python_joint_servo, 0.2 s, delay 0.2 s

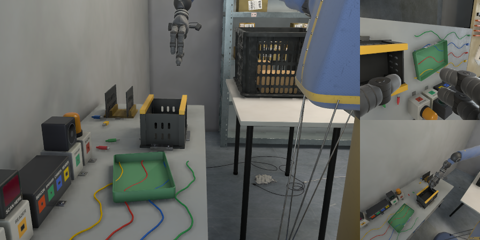R joints 117 49 -116 124 -35 22 81, 639 -42 344, -3 66 -75, -4 75 66, 53, tips 0 -38 176, 15 37 178, -15 37 178. Torso joints 815. Base. Camera 410 1340 516, 15 -94 -30, -99 -16 0
arm.servo_j([2.044, 0.863, -2.028, 2.160, -0.605, 0.390, 1.420])
arm.gripper.move(0.053)
arm.move_thumb(0.000, -0.038, 0.176)
arm.move_index(0.015, 0.037, 0.178)
arm.move_middle(-0.015, 0.037, 0.178)
torso.move(0.815)
base.move(0.000, 0.000, 0.000)

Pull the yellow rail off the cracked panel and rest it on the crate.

arm.servo_j([2.018, 0.823, -2.019, 2.167, -0.710, 0.334, 2.043])
arm.move_thumb(0.000, -0.039, 0.176)
torso.move(0.813)
